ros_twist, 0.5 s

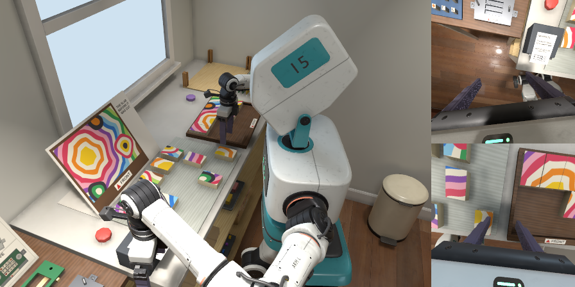R 278 -402 930, 1 -2 -100, -30 -95 1, 72. L 419 341 1052, 0 0 -100, 0 -100 0, 128. Base. Camera 244 796 1805, 5 -79 -61, -100 -7 1

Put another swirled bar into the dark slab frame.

right_twist: {linear: {x: -0.004, y: 0.114, z: -0.014}, angular: {x: 0.00, y: 0.01, z: -0.03}}
right_gripper: {position: 0.072}
left_twist: {linear: {x: 0.000, y: 0.000, z: 0.000}, angular: {x: 0.00, y: 0.00, z: 0.00}}
left_gripper: {position: 0.128}
cmd_vel: {linear: {x: 0.000, y: 0.000}, angular: {z: 0.000}}
